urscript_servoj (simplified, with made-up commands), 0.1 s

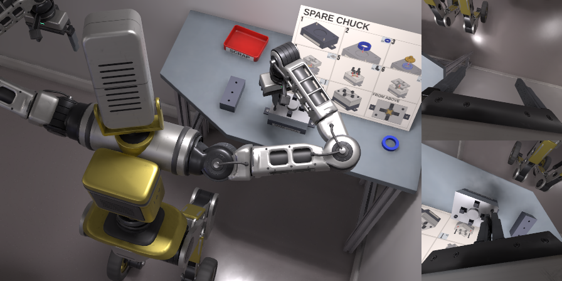R joints 125 74 -106 122 -73 100 -165, 337 -305 136, 0 0 -100, -54 84 0, 4. L joints 14 115 16 118 127 -103 33, 278 352 234, 0 0 -100, 0 100 0, 110. Torso joints 302. Base. Camera -487 -399 1408, 44 17 -88, 31 -95 -2
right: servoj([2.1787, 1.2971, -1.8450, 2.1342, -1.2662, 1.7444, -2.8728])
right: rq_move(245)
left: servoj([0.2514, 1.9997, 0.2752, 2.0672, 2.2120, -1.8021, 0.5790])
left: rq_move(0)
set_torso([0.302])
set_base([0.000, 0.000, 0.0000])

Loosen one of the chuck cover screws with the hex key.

right: servoj([2.1801, 1.2946, -1.8370, 2.1300, -1.2604, 1.7520, -2.8375])
right: rq_move(255)
set_base([0.000, 0.000, -0.0002])
